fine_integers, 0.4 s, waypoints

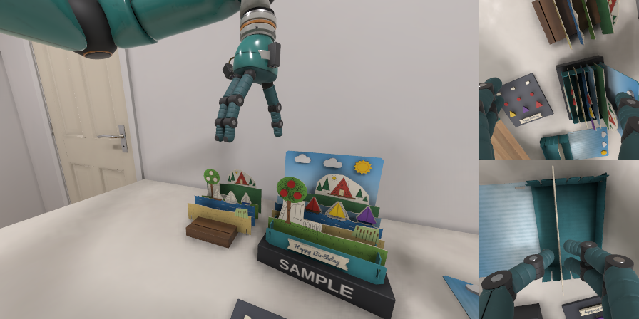R 410 -204 111, -6 -1 -100, -100 -7 6, 11, tips 0 -14 146, 12 13 147, -12 13 146. L 440 218 267, 0 0 -100, 99 -16 0, 126, tips 0 75 146, 12 -73 147, -12 -73 147. Base. Head 38 12. Camera 182 57 279, 77 60 -21, 61 -79 0
41028,-20425,11079,22566,-21113,-602,1053,0,-1444,14561,1151,1341,14704,-1151,1298,14644,43992,21786,26739,-23938,-20296,-42,12610,0,7506,14573,1151,-7289,14673,-1151,-7293,14654,0,0,0,6553,2137

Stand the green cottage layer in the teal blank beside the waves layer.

41908,-20893,16805,22686,-21213,-449,1065,0,-1450,14556,1152,1353,14700,-1151,1247,14648,47545,25980,24315,-22677,-21821,-173,10761,0,6346,14571,1152,-6073,14678,-1151,-6050,14661,1,-2,-4,6551,2137
